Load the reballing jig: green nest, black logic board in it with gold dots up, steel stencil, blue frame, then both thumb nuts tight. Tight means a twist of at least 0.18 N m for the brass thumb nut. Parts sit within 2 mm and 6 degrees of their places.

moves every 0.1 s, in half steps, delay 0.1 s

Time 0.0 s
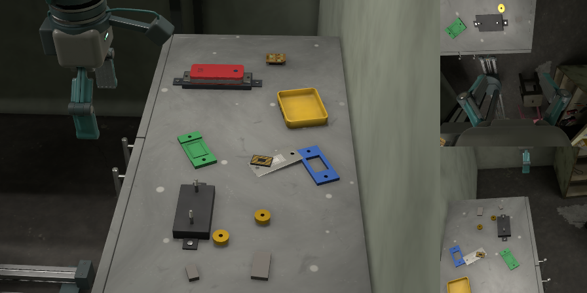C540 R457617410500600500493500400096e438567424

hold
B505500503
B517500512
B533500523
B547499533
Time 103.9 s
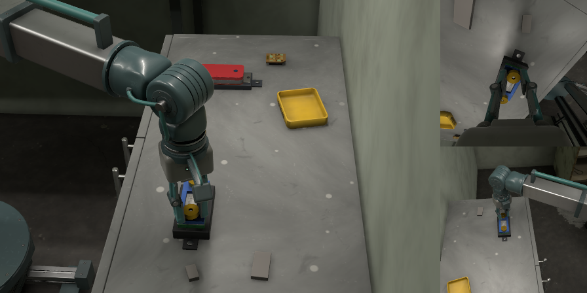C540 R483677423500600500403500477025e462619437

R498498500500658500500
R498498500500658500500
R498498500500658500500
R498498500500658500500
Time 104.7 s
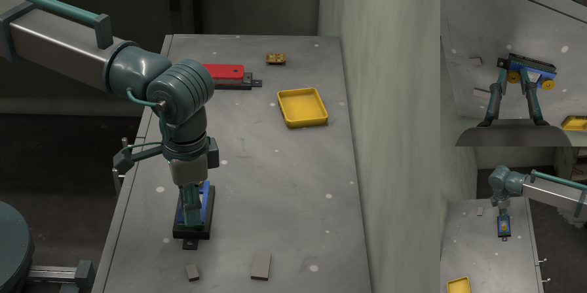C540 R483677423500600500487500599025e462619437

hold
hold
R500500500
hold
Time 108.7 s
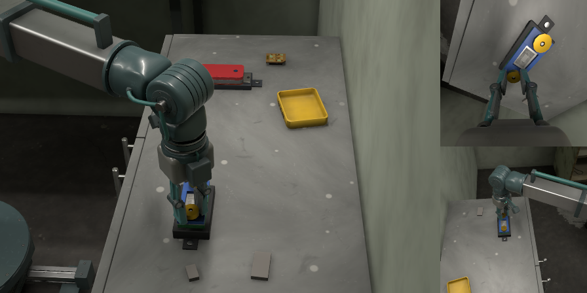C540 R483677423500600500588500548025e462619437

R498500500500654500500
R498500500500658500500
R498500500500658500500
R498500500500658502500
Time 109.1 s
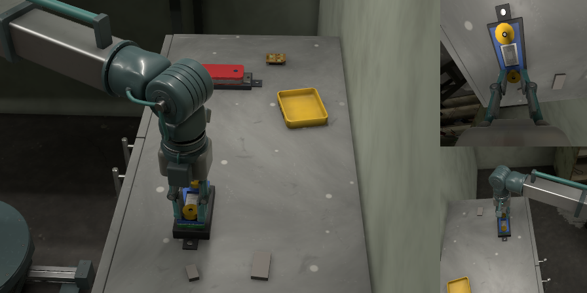C540 R483677423500600500595500470025e462619437

R498500500500658502500
R498500500500658502500
R498500500500658500500
R498500500500658500500
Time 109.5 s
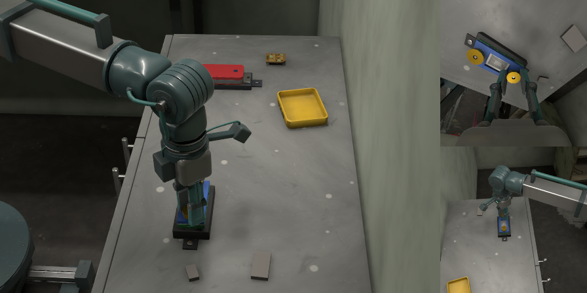C540 R483677423500600500542500409025e462619437

R498500500500660500500
R498500500500660500500
R498500500500660500500
R498500500500658500500
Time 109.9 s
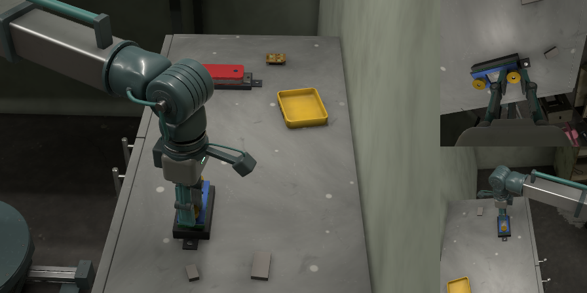C540 R483677423500600500460500408025e462619437

R498498500500658500500
R498498500502658500500
R498498500502658500500
R498498500502658500500
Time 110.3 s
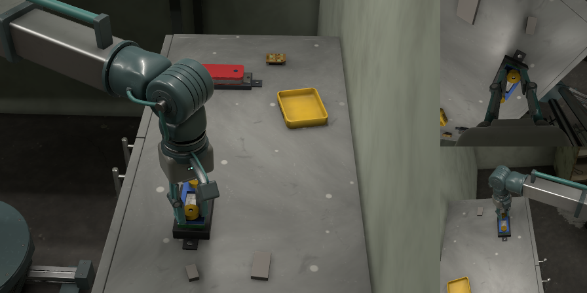C540 R483677423500600500405500467025e462619437

R498498500500658500500
R498498500500660500500
R498498500500660500500
R498498500500660500500
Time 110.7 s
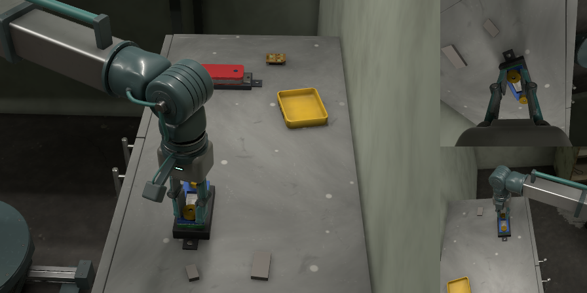C540 R483677423500600500412500548025e462620437

R498498500500658500500
R498498500500658500500
R500498500500658500500
R500498500500652500510
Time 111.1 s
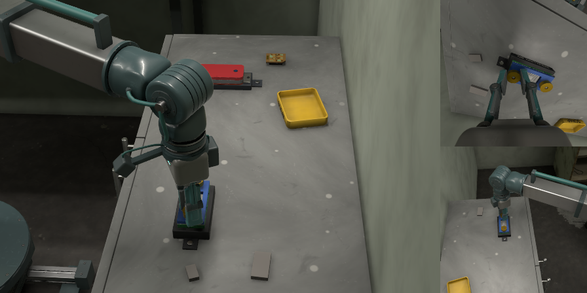C540 R483677423500600500467500594025e462620437

R500498500500612500508
R500498500500568500500
hold
hold
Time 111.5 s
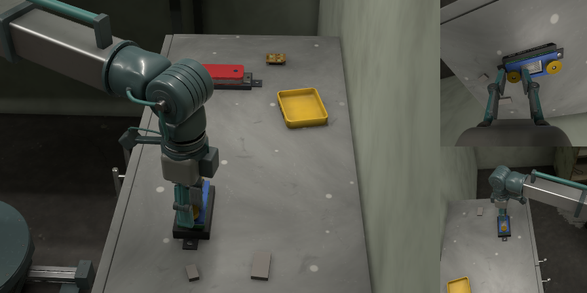C540 R483677423500600500534500594034e462619437

R500500500
hold
hold
R500500500500452500500
R500500500500406500500
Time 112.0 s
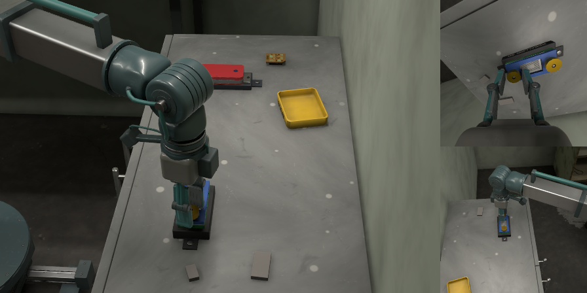C540 R483676423500600500537500593033e462619437

R500500500500368500500
R500500500500352500500
R500500500500346500500
R500500500500342500500
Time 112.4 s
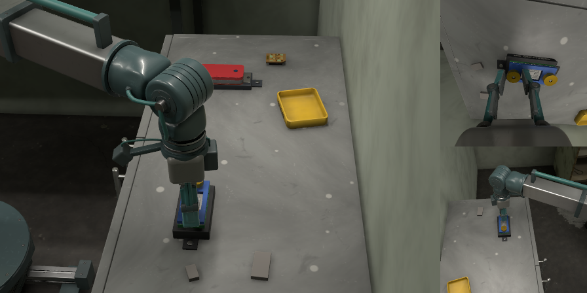C540 R483676423500600500482500598033e462619437

R500500500500342500500
R500500500500342500500
R500500500500342500500
R500500500500342500500
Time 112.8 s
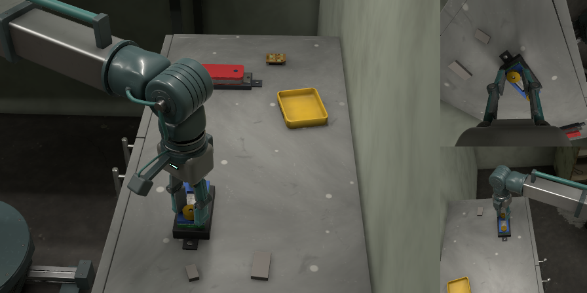C540 R483676423500600500415500553033e462619437

R500500500500342500500
R500500500500342500500
R500500500500342500500
R500500500500342500500
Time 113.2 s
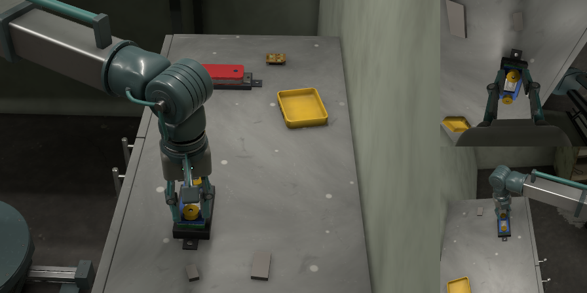C540 R483676423500600500404500473033e462619437

R500500500500342500500
R500500500500342500500
R500500500500342500500
R500500500500342500500
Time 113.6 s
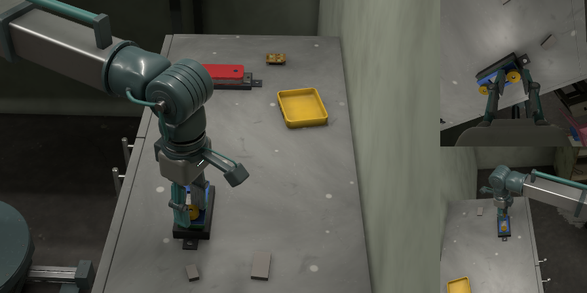C540 R483676423500600501455501411033e462619437

R500500500500342500500
R500500500500342500500
R500500500500342498500
R500500500500340498500
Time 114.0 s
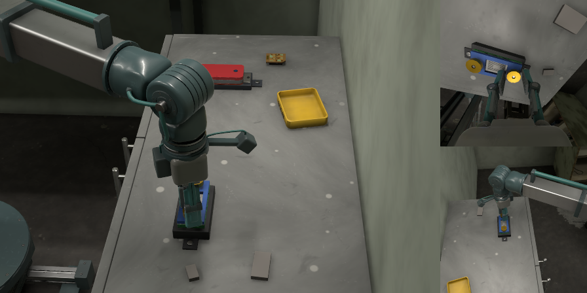C540 R483676423500600501536501407033e462619437

R500500500500340498500
R500500500500342500500
R500500500500342500500
R500500500500342500500
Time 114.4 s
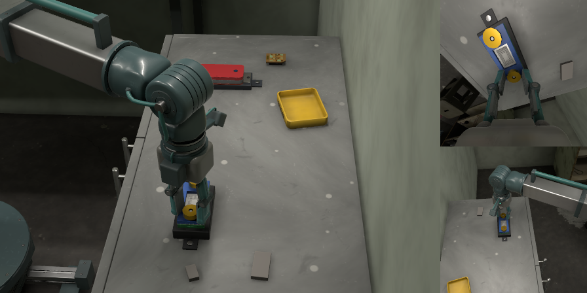C540 R483677423500600501593500464033e462619437

R500500500500342500500
R500500500500348500483
R500500500500386500500
R500500500500438498500
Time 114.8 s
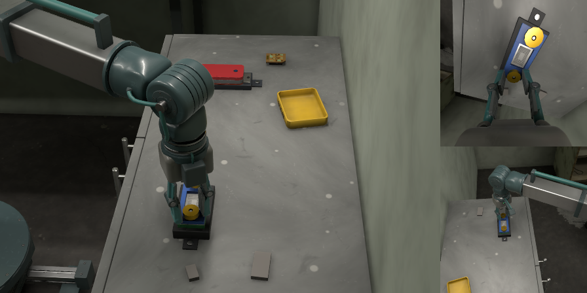C540 R483677423500600500590500544033e462619437

R500500500500514498500
R500500500500578500500
R500500500500624500500
R500500500500646500500
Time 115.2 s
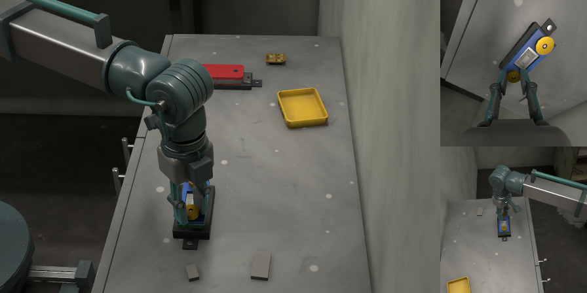C540 R483677423500600500583500555025e462619437

R500500500500654500500
R498500500500658500500
R498500500500658500500
R498500500500658500500
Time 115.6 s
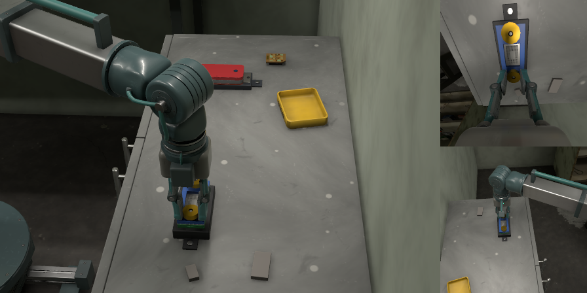C540 R483677423500600500598500481025e462619437

R498500500500658500500
R498500500500658500500
R498500500500660500500
R498500500500660500500
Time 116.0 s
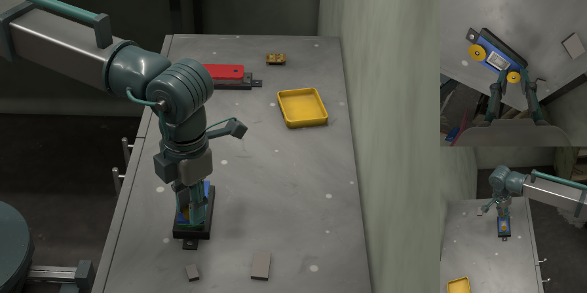C540 R483677423500600500552500414025e462619437

R498500500500660500500
R498500500500658500500
R498500500502658500500
R498500500502658500500
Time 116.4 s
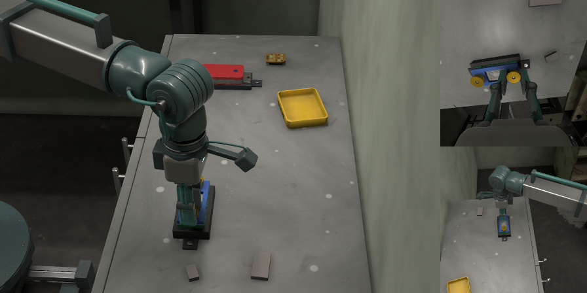C540 R483677423500600500471500404025e462619437

R498500500502658500500
R498500500502658500500
R498500500502658500500
R498500500500660500500
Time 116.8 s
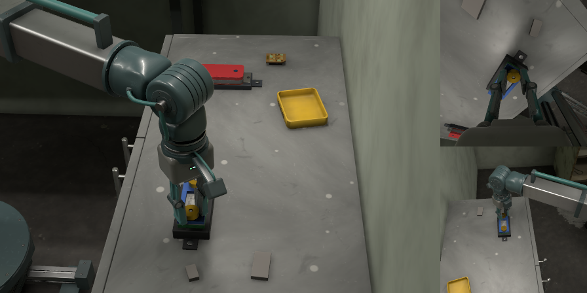C540 R483677423500600500410500457025e462619437

R498500500500660500500
R498498500500660500500
R498498500500658500500
R498498500500658500500
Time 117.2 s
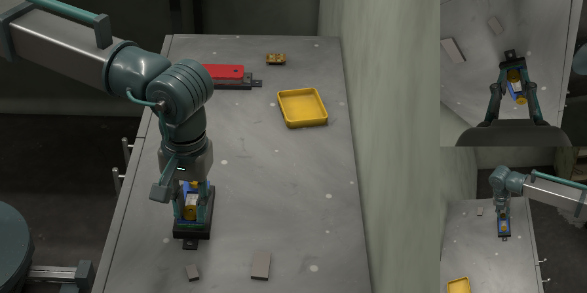C540 R483677423500600500408500539025e462619437

R498498500500658500500
R500498500500658500500
R500498500500658500500
R500498500500652500510
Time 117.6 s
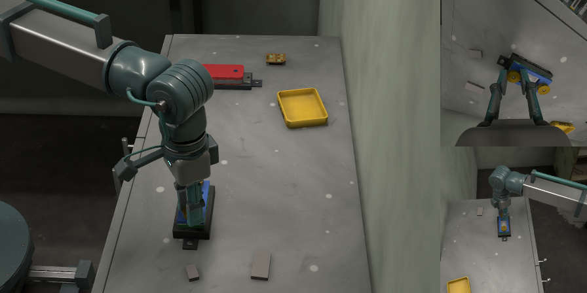C540 R483677423500600500466500594025e462619437

R500498500500612500508
R500498500500568500500
hold
hold
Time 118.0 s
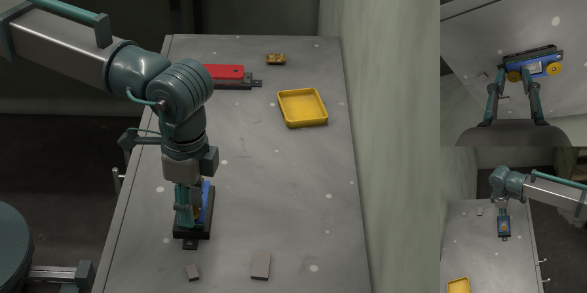C540 R483676423500600500531500595033e462619437

hold
hold
hold
R500500500500456500500
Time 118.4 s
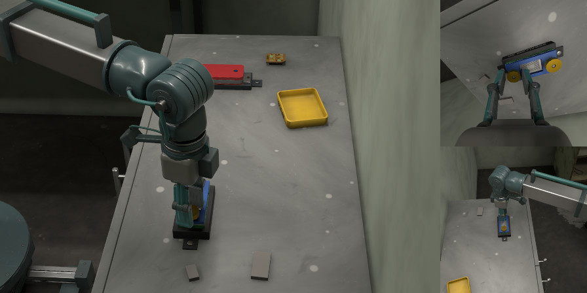C540 R483677423500600500536500593033e462619437

R500500500500412500500
R500500500500376500500
R500500500500360500500
R500500500500354500500
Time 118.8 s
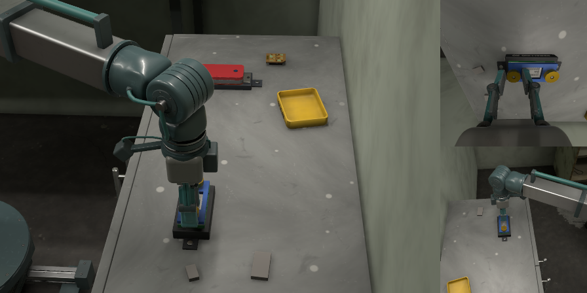C540 R483677423500600500494500600033e462619437

R500500500500352500500
R500500500500352500500
R500500500500352500500
R500500500500352500500
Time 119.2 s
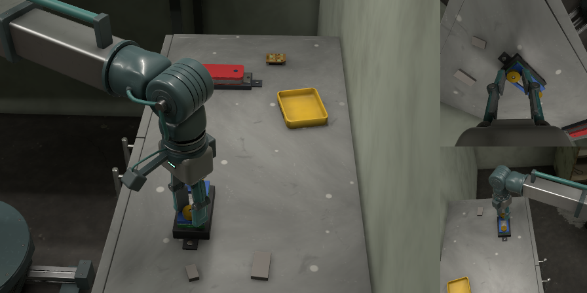C540 R483677423500600500426500567033e462619437

R500500500500352500500
R500500500500352500500
R500500500500352500500
R500500500500352500500
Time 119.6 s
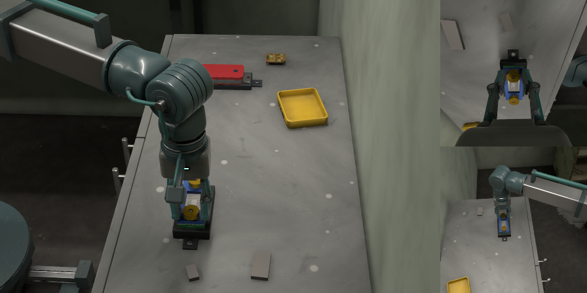C540 R483677423500600500400500495033e462619437

R500500500500350500500
R500500500500350500500
R500500500500358500483
R500500500500394500500
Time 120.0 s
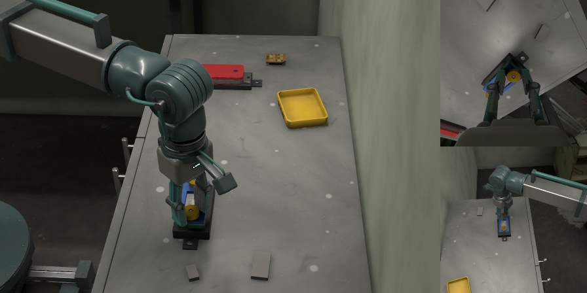C540 R483677423500600500426500433033e462619437

R500500500500442500500
R500500500500514500500
R500500500500576500500
R500500500500620502500
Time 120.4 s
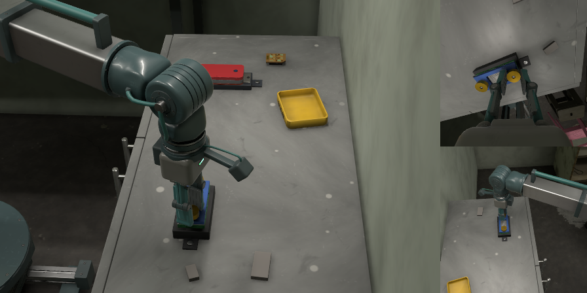C540 R483677423500600500455500411026e462619437

R500500500500642502500
R500500500500650502500
R500500500500654500500
R500500500500654500500
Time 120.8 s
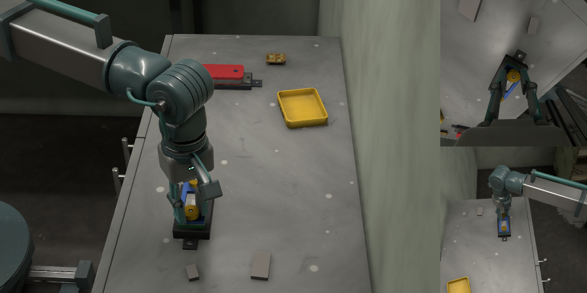C540 R483677423500600501407500463026e462619437

R498500500500654500500
R498500500500654500500
R498500500500652500500
R498500500500642502500
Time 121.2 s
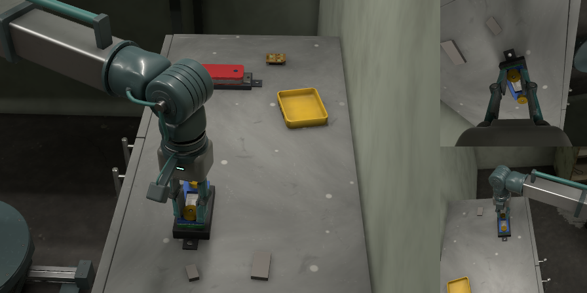C540 R483677423500600500409500542026e462619437

R498500500500626502500
R498500500500600502500
R500500500500576500500
R500500500500550500500
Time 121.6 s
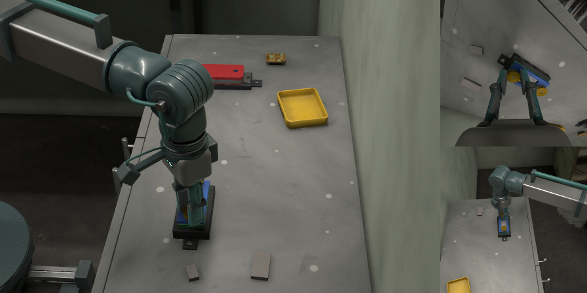C540 R483677423500600500448500585025e462619437

hold
hold
hold
hold
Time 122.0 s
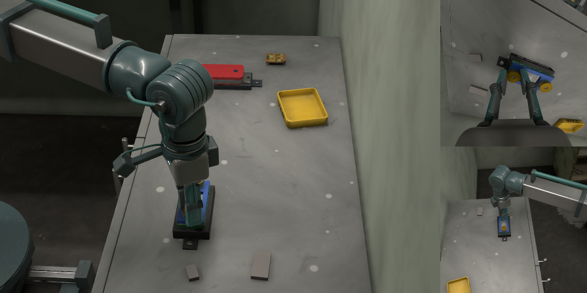C540 R483677423500600500466500594026e462619437

hold
R500500500500502500510
hold
hold
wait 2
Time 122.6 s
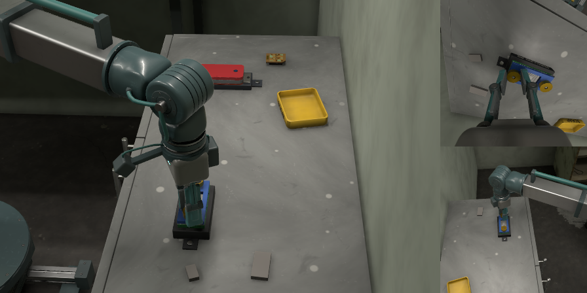C540 R483677423500600500467500594031e462619437

hold
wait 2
R500486500
R500470500
R500442500
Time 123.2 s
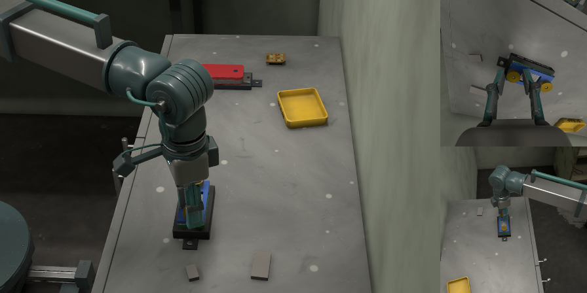C540 R483677423500600500467500595036e462619437

R500422500
R500406500
R500402500
R500416500
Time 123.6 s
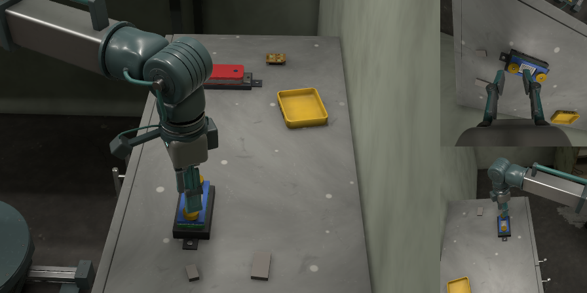C540 R483666423500600500467500595036e462610437

R500436500
R500462500
hold
hold
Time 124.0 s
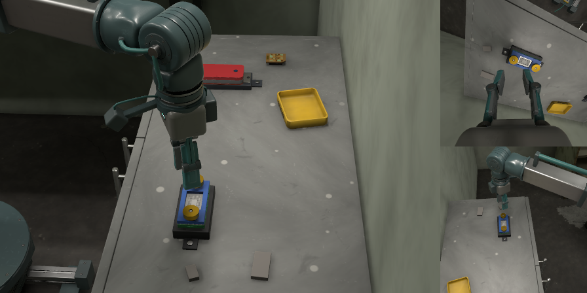C540 R483655423500600500467500595036e462600437

hold
hold
hold
hold
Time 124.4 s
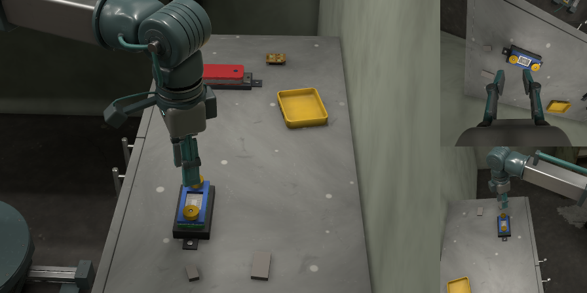C540 R483654423500600500467500595036e462600437

hold
hold
hold
hold
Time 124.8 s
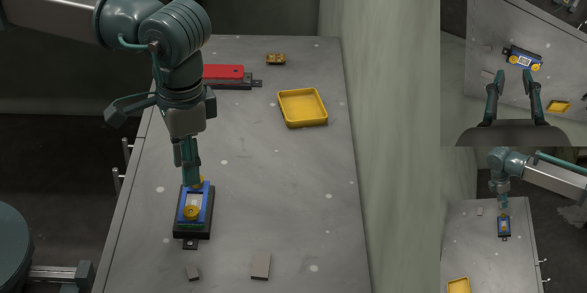C540 R483654423500600500467500595036e462600437

done
